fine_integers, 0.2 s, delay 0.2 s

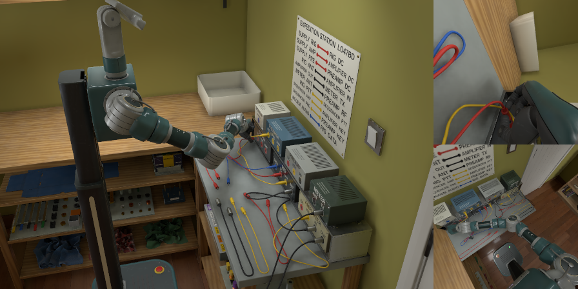R 616 230 39, 60 2 -80, 3 100 4, 2, tips 17 35 107, 18 59 109, 6 45 62, -10 44 56, -22 42 50. Base. Camera 72 -1411 1031, 19 84 -51, 97 -23 -1
61567,23005,3931,558,25014,437,245,1694,3454,10661,1804,5877,10878,608,4521,6177,-1003,4364,5574,-2225,4233,4997,0,0,0

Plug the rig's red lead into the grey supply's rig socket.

61697,22962,3741,534,24985,446,7,1844,4611,10051,2069,4673,10138,606,4562,6145,-1011,4369,5582,-2188,4233,4996,22,0,5
